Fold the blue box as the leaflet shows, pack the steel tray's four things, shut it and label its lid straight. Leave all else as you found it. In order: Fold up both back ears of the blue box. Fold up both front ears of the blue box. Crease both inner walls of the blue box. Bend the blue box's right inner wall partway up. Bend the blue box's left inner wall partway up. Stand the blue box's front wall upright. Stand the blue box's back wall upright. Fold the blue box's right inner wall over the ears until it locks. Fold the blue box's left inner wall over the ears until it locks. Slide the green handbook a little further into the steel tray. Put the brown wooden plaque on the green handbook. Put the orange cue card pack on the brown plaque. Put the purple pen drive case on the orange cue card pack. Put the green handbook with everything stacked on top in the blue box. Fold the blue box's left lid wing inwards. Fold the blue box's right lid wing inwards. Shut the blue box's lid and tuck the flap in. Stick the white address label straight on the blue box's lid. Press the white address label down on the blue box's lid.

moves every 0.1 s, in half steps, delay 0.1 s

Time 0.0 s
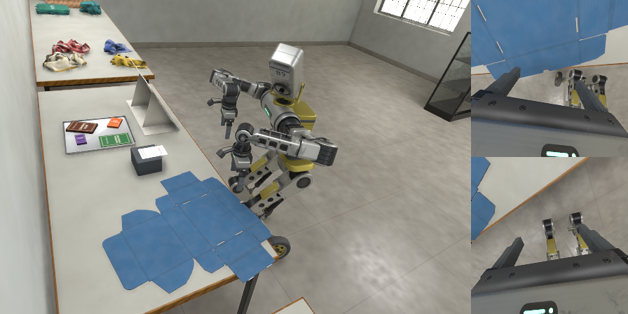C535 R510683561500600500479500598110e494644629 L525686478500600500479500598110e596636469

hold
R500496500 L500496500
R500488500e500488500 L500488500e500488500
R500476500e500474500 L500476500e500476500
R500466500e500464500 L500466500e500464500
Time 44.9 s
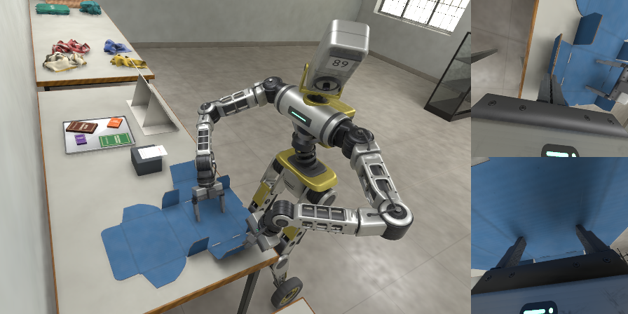C535 R504717454524590462585500553099e489653545 L534694408469594515449470580001e621631389

L462478555482502486500
L459486558482502486500e410488512
L460494559482502486500e402484521
L459504558482500486500e401490530
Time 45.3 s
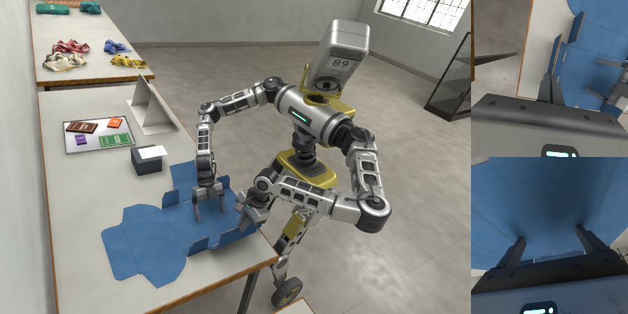C535 R504717454523590462585500553099e489653545 L528686417482598495446494584001e603627390

L462512553483500488518
hold
L494514502506500501516
L510472487512490506500
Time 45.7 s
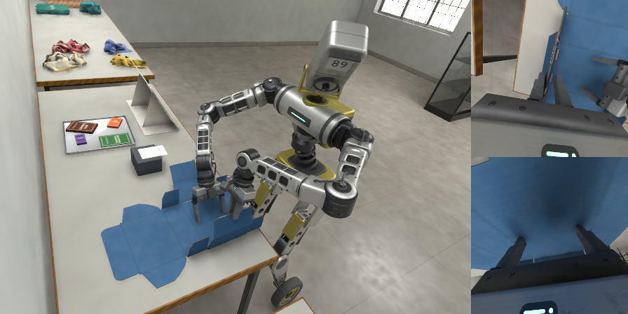C535 R504717454524589462585500553099e488654545 L521685428491598481447512584020e584624396

L516444488515480506506
L520462500515460503500
L523496513514444499507
L525514519512436496500
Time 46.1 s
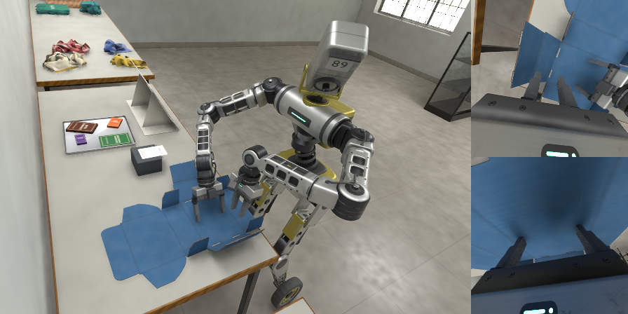C535 R504717454524589462585500553099e488653545 L526678427491599489429501570040e591623393

L523516520511434494508
L525518521511436494500
L527520522512436496513
L529526520509434495500
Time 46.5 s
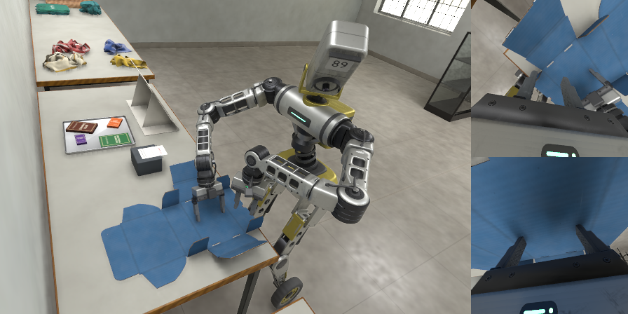C535 R504717454524589462585500553099e488653545 L531680431498600494406500534047e591625393

L532532521508434494516
L536540523507434492500
L537544524505434491518
L539550523504436492500
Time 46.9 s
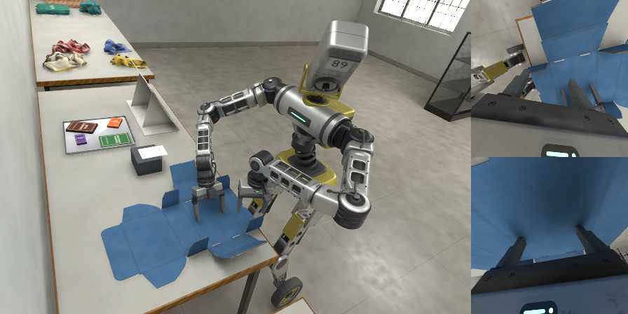C535 R504717454524589462585500553099e488653545 L539686437503600500401503485076e594630392

L537548521504440492500
L523530513502462493500
L505512503500486497500
hold
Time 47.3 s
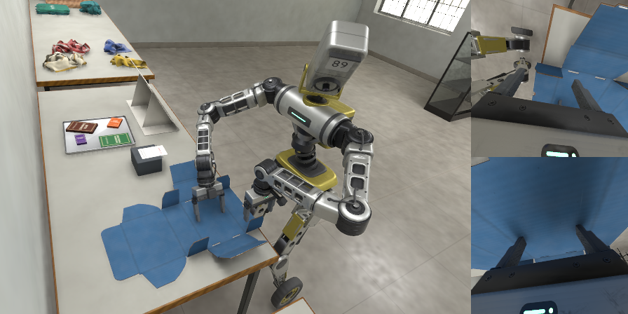C535 R504717454524589462585500553099e488653545 L547695441507600505415508447094e597635392

hold
L498530497
L498556497
L498566497e499524508
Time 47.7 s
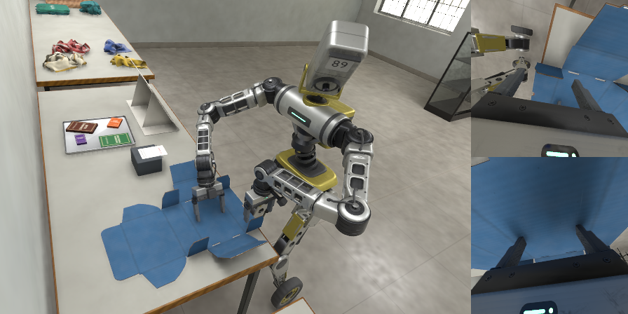C535 R504717454524589462585500553099e488653545 L547697442507600504416508446094e597637393

L495562497e496518508
L485538491
L478512485
L472490481500500503500
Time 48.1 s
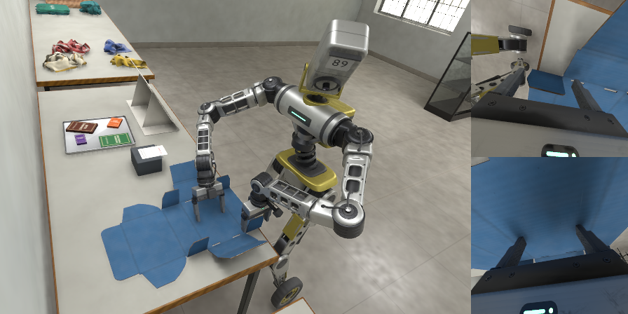C535 R504717454524589462585500553099e489653545 L546709441507600504416509446094e597641394

L468476479495500507500
L463472476495500509500
L462472474495500509500
L459476471495498509500
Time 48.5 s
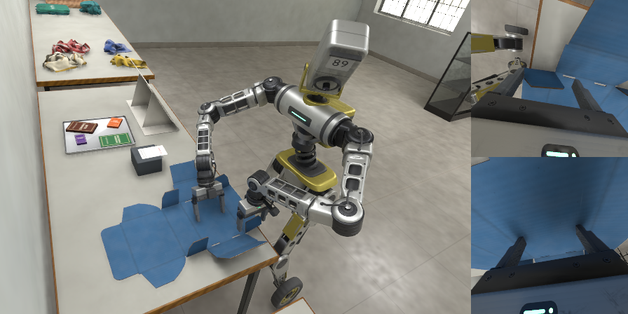C535 R504717454524589462585500553099e489653545 L541705439505600503415506447095e595639394

L455482472495498509500
L454490470
L452496469
L452504469
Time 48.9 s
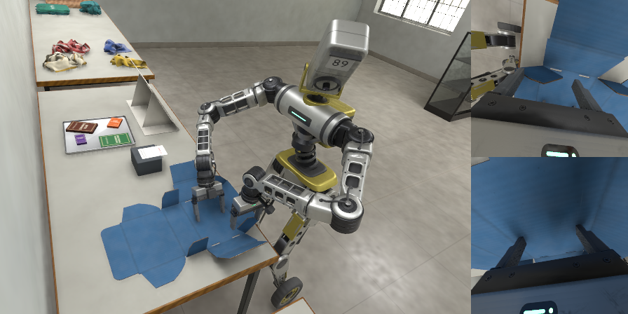C535 R504717454524589462585500553099e489653545 L534700434502600501415502447095e593636394

L454508470
L456514473
L457518475
L460524475
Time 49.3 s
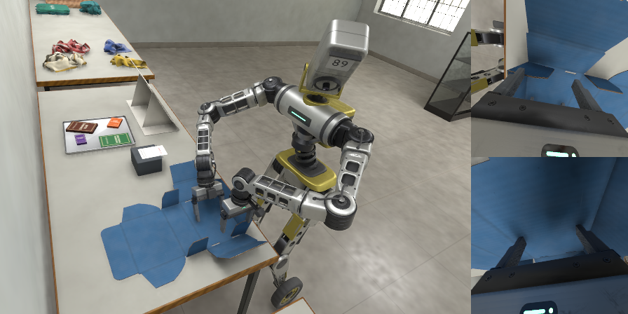C535 R504717454524589462585500553099e489653545 L525699429502600501415502447095e588635396

R502530503 L464524477
R498494504 L476520486
R495452507504498502500 L480518485
R492412503502498503500
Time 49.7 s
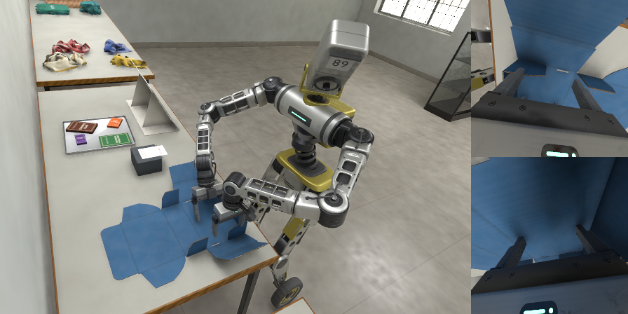C535 R504717455524590463585499553100e488653545 L519701426503600502415504447095e584636398

R492400503502500503500
R495410507504500502500
R505424509504498502500
R524460514504500502500
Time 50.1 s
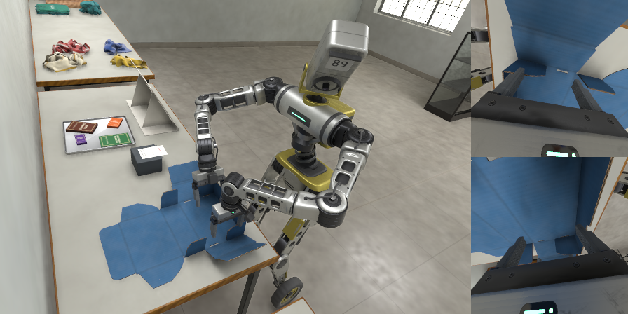C535 R503697456522591465585500553100e484644547 L519701425503600502415504447095e584636398

R540496519504500502500
R549514520
R546514520503500500500
R527510512503500500500
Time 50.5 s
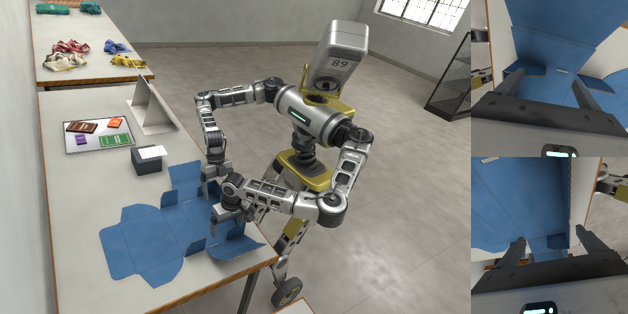C535 R511693460520592467585500553100e484642548 L519701425503600502415504447095e583636398

hold
hold
R499502498
R499502498
R493502495
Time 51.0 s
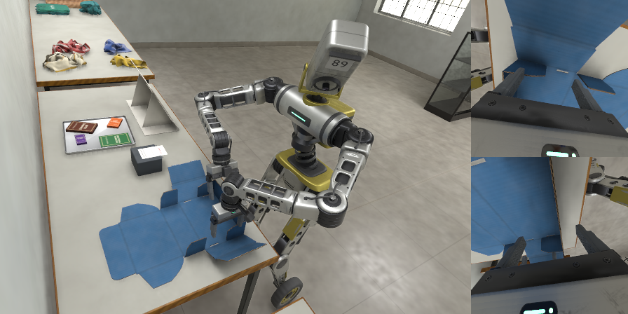C535 R515694462520593468585500553100e484642549 L519701425503600502415504447095e583636398

R487510490503502500500
R483548488513502507500
R484590490524502514500
R484608490529500518500
